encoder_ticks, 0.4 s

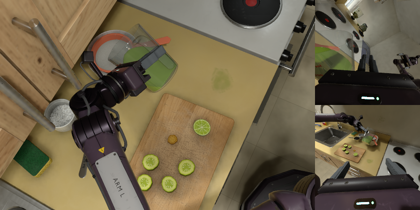R joints 81 52 -39 139 -66 9 -71, 367 11 365, 31 81 -50, 95 -29 11, 110. L joints 96 97 -102 91 -19 66 -62, 500 403 254, 47 -87 -16, -48 -40 78, 9. Torso joints 768. Camera 71 465 1011, 37 -3 -93, -29 -95 -9
2969,2645,1609,3628,1299,2150,1238,110,3144,3155,884,3085,1830,2797,1346,9,768

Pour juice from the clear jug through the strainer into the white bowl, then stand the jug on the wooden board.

2969,2646,1610,3629,1299,2151,1239,110,3155,3134,874,3052,1848,2822,1414,0,768
